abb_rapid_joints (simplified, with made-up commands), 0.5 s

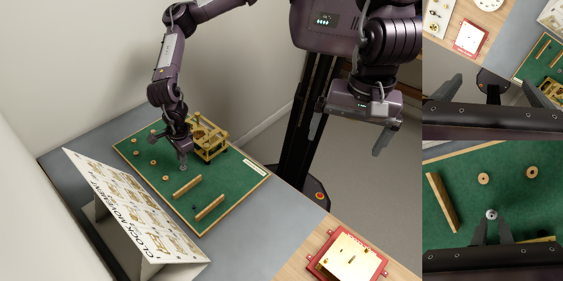R joints 40 59 -59 82 -72 -21 136, 449 -378 64, 0 0 -100, -54 -84 0, 19. L joints 126 11 -119 80 -76 38 154, 540 62 407, 0 0 -100, 0 -100 0, 110. Torso joints 904. Base. Camera 999 -27 811, -64 -28 -71, -38 92 -2
T_ROB_R: MoveAbsJ [40.3,59.3,-59.1,82.2,-72.1,-21.0,135.5], v10, fine, tool0;
T_ROB_R: g_MoveTo 18.9;
T_ROB_L: MoveAbsJ [125.6,11.2,-119.4,79.5,-75.8,37.8,154.0], v10, fine, tool0;
T_ROB_L: g_MoveTo 110.0;
Set_torso [904.1];
Set_base [0.0,0.0,0.0];

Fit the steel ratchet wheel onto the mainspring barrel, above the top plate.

T_ROB_R: MoveAbsJ [39.8,58.8,-59.4,81.6,-71.0,-21.3,134.8], v20, fine, tool0;
T_ROB_L: MoveAbsJ [125.5,11.1,-119.5,79.4,-75.8,37.8,153.9], v10, fine, tool0;
Set_base [0.0,-0.1,0.0];
